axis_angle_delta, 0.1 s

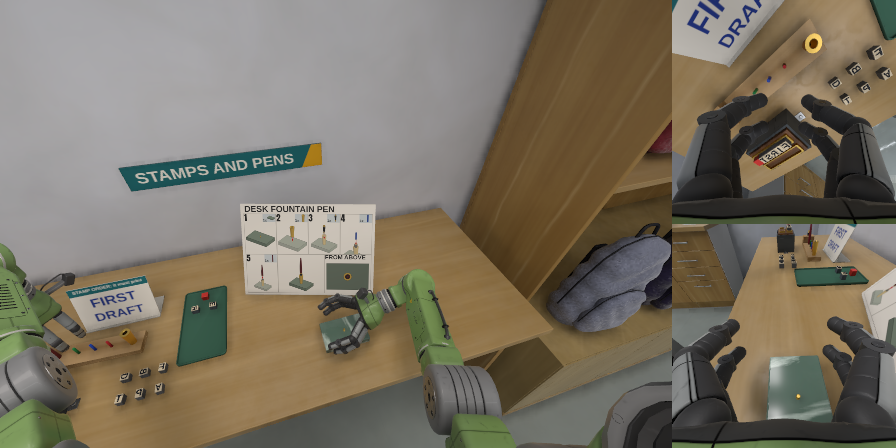R 500 -55 89, -11 92 -38, 99 11 0, 97, tips 18 -57 146, 18 56 146, -18 56 146, -18 -57 146. L 541 574 152, 0 0 -100, -58 -81 0, 37, tips 18 26 147, 18 -26 147, -18 -26 147, -18 26 147. Base. Camera 119 -13 788, 75 -11 -66, -15 -99 0

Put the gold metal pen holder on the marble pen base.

right position: 0.0 0.0 0.0; rotation: -0.98 0.19 -0.11 0.1; gripper: 9.8; thumb: 0.0 0.0 0.0; index: 0.0 0.0 0.0; middle: 0.0 0.0 0.0; ring: 0.0 0.0 0.0
left position: 0.0 0.0 0.0; rotation: -0.99 -0.11 -0.06 0.1; gripper: 3.7; index: 0.0 0.0 0.0; middle: 0.0 0.0 0.0; ring: 0.0 0.0 0.0
base: 1.6 -2.7 0.2
